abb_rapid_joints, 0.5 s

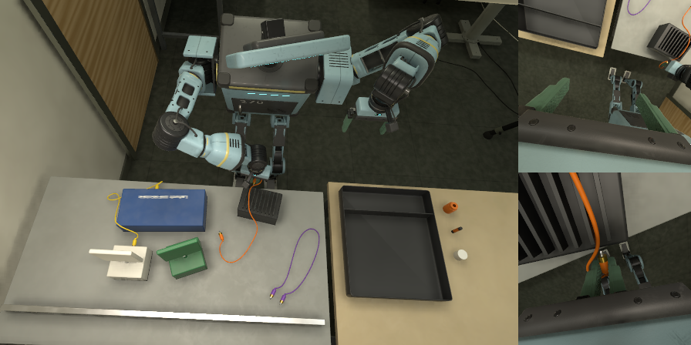R joints 128 12 -117 113 -86 63 -73, 379 -20 55, -1 0 -100, -18 -98 1, 13. L joints 21 135 35 108 142 -96 37, 351 306 433, 0 0 -100, 0 -100 0, 110. Torso joints 425. Base. Camera 913 -42 1234, -44 3 -90, -4 100 5
T_ROB_R: MoveAbsJ [127.6,12.3,-116.7,112.8,-86.2,63.5,-72.9], vmax, fine, tool0;
T_ROB_R: g_MoveTo 12.8;
T_ROB_L: MoveAbsJ [21.0,135.1,34.7,108.2,141.7,-96.3,37.5], vmax, fine, tool0;
T_ROB_L: g_MoveTo 110.0;
Set_torso [425.0];
Set_base [0.0,0.0,0.0];

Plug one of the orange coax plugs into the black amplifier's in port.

T_ROB_R: MoveAbsJ [126.7,12.3,-116.6,109.4,-85.7,63.7,-76.2], vmax, fine, tool0;
T_ROB_R: g_MoveTo 0.0;
Set_base [-0.1,-0.1,0.0];
